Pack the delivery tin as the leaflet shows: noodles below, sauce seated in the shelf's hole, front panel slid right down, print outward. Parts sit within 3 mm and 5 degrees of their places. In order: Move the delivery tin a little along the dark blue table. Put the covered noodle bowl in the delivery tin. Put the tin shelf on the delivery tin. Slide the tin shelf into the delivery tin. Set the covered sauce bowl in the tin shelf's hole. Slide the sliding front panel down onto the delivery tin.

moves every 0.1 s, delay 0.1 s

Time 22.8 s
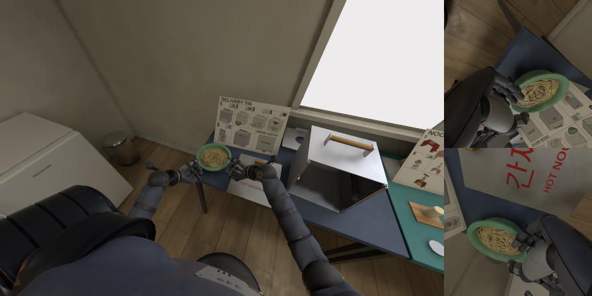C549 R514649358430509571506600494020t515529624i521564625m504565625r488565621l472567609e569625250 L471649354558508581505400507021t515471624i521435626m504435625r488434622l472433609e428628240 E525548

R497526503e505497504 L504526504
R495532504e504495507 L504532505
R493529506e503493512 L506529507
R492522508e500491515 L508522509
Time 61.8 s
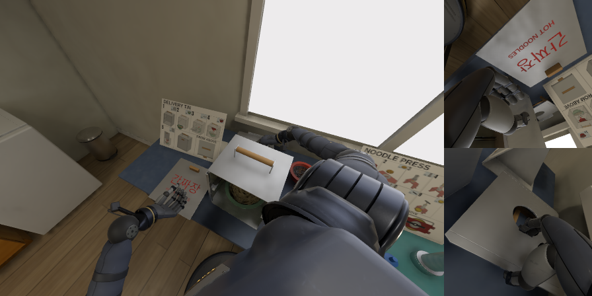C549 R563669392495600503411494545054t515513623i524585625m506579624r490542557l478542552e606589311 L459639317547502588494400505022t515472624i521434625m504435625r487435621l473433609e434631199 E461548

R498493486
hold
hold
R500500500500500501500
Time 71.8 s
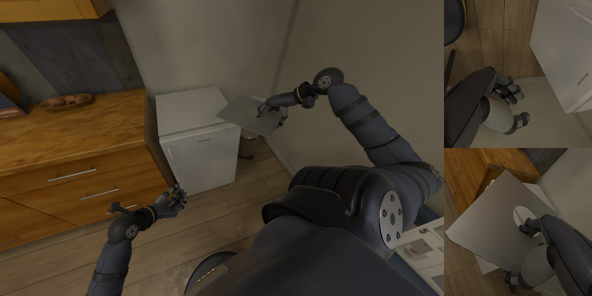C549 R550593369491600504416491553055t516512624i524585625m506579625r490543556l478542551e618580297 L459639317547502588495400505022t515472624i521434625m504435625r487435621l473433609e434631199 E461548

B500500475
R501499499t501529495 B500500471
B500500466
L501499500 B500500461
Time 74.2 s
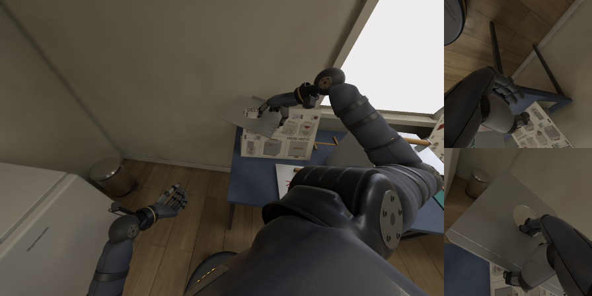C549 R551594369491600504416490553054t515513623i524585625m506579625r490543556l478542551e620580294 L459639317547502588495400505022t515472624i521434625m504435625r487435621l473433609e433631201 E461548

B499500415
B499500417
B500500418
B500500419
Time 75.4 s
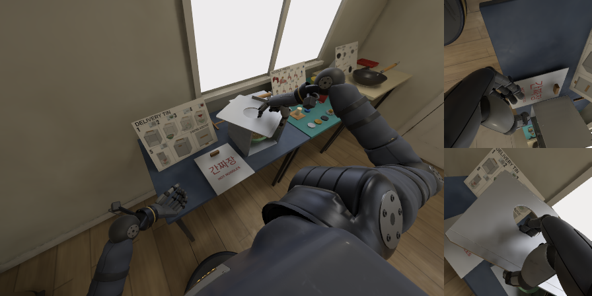C549 R551594369491600504416490553054t516513623i524585625m506579625r490543556l478542551e619580295 L459639317547502588495400505022t515472624i521434625m504435625r487435621l473433609e434631200 E461548

B500500448
L499500500 B500500452
R498499500 B500500456
B500500461
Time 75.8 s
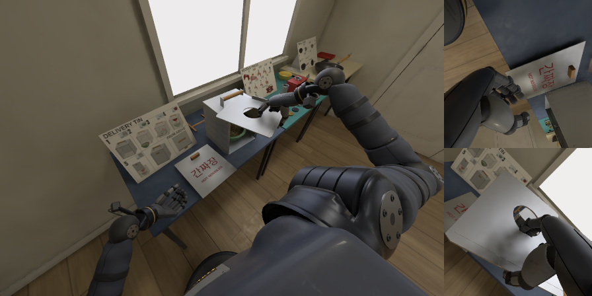C549 R551594369491600504416490553054t516513623i524585625m506579625r490543556l478542551e619580296 L459639317547502588495400505022t515472624i521434625m504435625r487435621l473433609e434631200 E461548

B500500466
B500500470
B500500475
L499500499 B500500481
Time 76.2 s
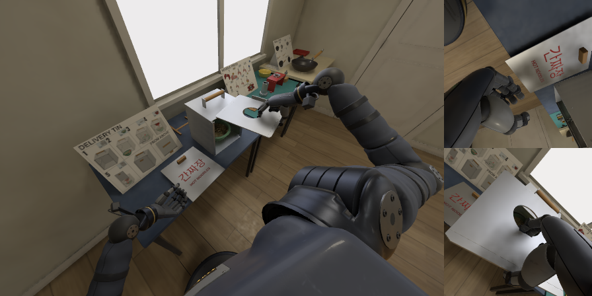C549 R550594369491600504416490553054t516513623i524585625m506579625r490543556l478542551e618580297 L459639317547502588495400505022t515472624i521434625m504435625r487435621l473433609e434631199 E461548

B500500486
R498499500 B500500491
B500500495
L499500500
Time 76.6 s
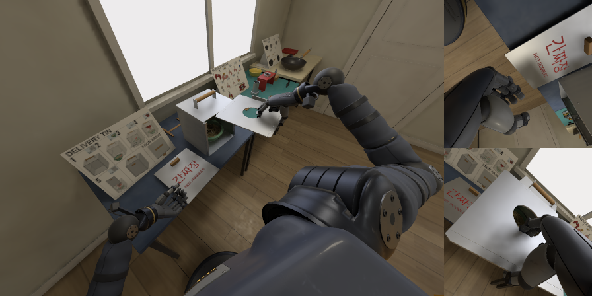C549 R550594369491600504416490553054t516513623i524585625m506579625r490543556l478542551e617580298 L459639317547502588495400505022t515472624i521434625m504435625r487435621l473433609e434631199 E461548

hold
hold
hold
R498510499500508500500 L503503507502500500500
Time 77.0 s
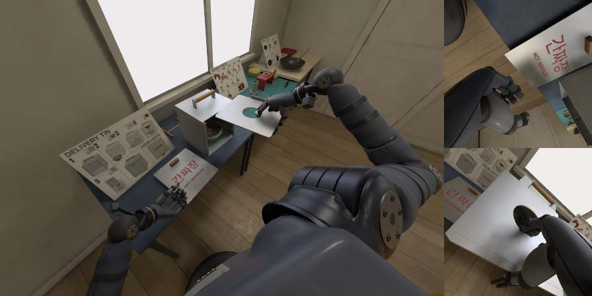C549 R550594369491600504416490553054t516513623i524585625m506579625r490543556l478542551e617580298 L459639317547502588495400505022t515472624i521434625m504435625r487435621l473433609e434631199 E461548

R497521498500515501500 L507508517503499499500
R496524498501518501500 L511512527505499499500
R495524498501519501500 L513515533507499499500
R494525497501518501500 L514517536507499499500
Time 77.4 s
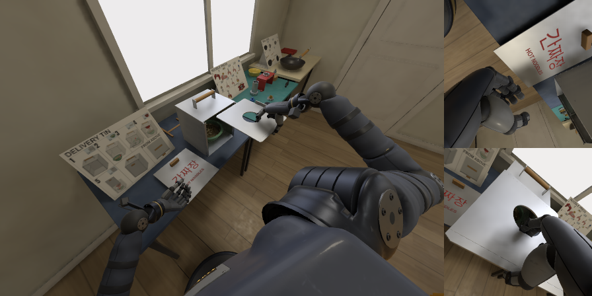C549 R548604369492600506432490573054t516513623i524585625m506579625r490543556l478542551e618583292 L463644328546494589493400497022t515472624i521434625m504435625r487435621l473433609e439632206 E461548

R494525497501518501500 L514517536507498498500
R493526497501518500500 L514517536508498498500e512497528
R492527497501518500500 L513516535507498499500
R491527498501518501500 L510513529505499500500
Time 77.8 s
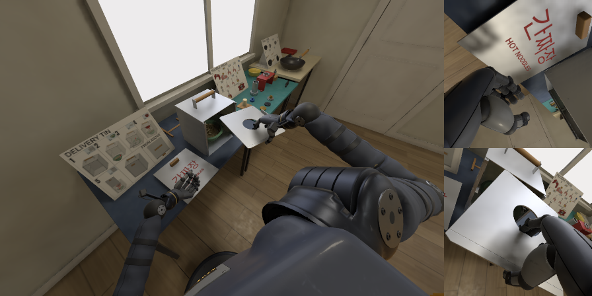C549 R545616368494599508455490589054t516513623i524585625m506579625r490543556l478542551e617587289 L468651345544483588491401486022t515472624i521434625m504435625r487435621l473433609e444631218 E461548

R490527498501519501500e494510505 L508510521504499500500e500494520
R489527498501519500500e492511509 L503505510
R488526499501518500500e488516511 L500501502
R488525500501518500500e484520512
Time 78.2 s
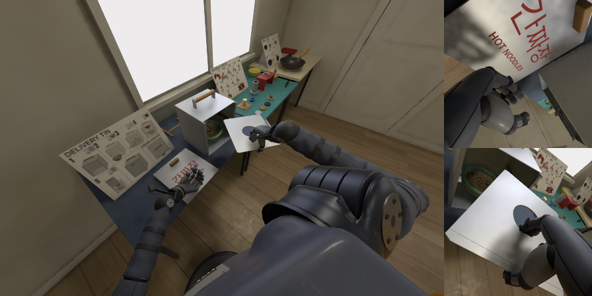C549 R541628367496599510481489598054t516513623i524585625m506579625r490543556l478542551e614592292 L470653350543480588491402482022t515472624i521434625m504435625r487435621l473433609e444630224 E461548

R487525501501518500500
R486524502501518500500
R485523503501518500500
R484521505501518500500 L500500500
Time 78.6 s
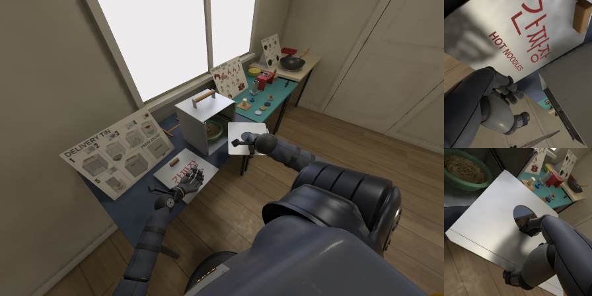C549 R535639368499599511509489599054t516513623i524585625m506579625r490543556l478542551e603604297 L470653350543480588491402482022t515472624i521434625m504435625r487435621l473433609e444630224 E461548

R483519506501518500500
R481517507501518500500
R480516509501518500500
R479514511501518500500
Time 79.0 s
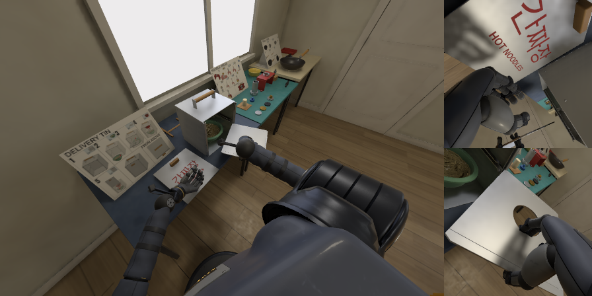C549 R527648372502599512536488592054t516513623i524585625m506579625r490543556l478542551e586617301 L470653350543480588491402482022t515472624i521434625m504435625r487435621l473433609e445630224 E461548

R478511512501518500500
R477507515501518500500
R477505516500518499500e454507518
R481502514500514499500
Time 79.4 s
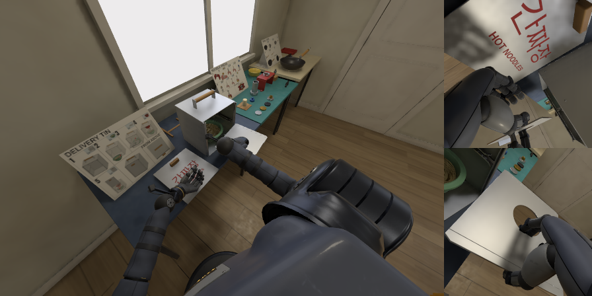C549 R517652378505599511560488579054t516513623i524585625m506579625r490543556l478542551e565623307 L470653350543480588491402482022t515472624i521434625m504435625r487435621l473433609e445630224 E461548

R486500510501510500500
R493500505501505500500
hold
hold
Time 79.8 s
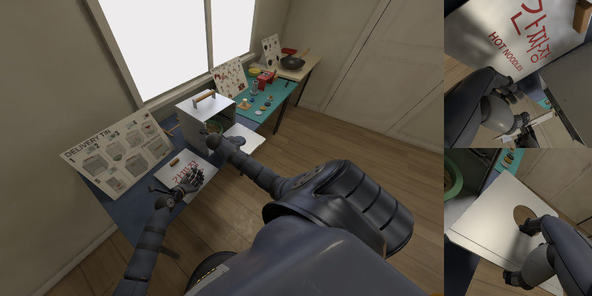C549 R513652381507599511567488573054t516513623i524585625m506579625r490543556l478542551e557624310 L470653350543480588491402482022t515472624i521434625m504435625r487435621l473433609e445630224 E461548

hold
hold
R500499499501500499500
R498499501500500499500
R496500504499500500500
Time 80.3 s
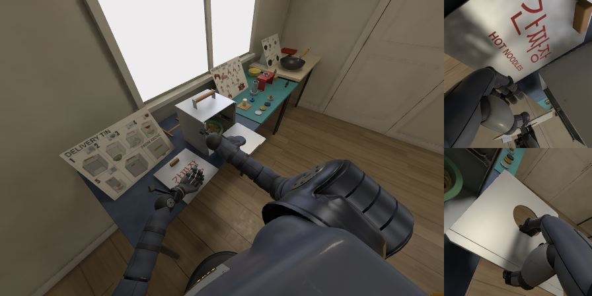C549 R513652380507599511567487573054t516513623i524585625m506579625r490543556l478542551e557623310 L470653350543480588491402482022t515472624i521434625m504435625r487435621l473433609e445630224 E461548

R494500506498499500500
R493500507497499500500
R494500506
hold
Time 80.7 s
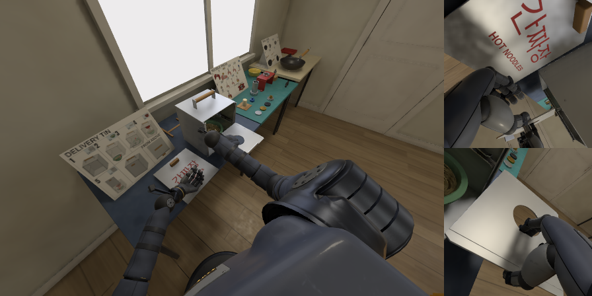C549 R511653383506600507567490574054t516513623i524585625m506579625r490543556l478542551e554623312 L470653350543480588491402482022t515472624i521434625m504435625r487435621l473433609e445630224 E461548

hold
hold
hold
hold
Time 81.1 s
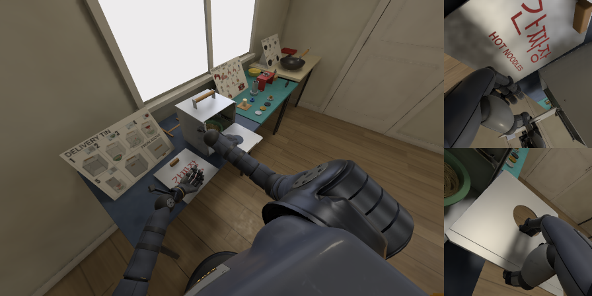C549 R510653383506600507567491574054t516513623i524585625m506579625r490543556l478542551e553623312 L470653350543480588491402482022t515472624i521434625m504435625r487435621l473433609e444630224 E461548

hold
R501499499
hold
hold
hold
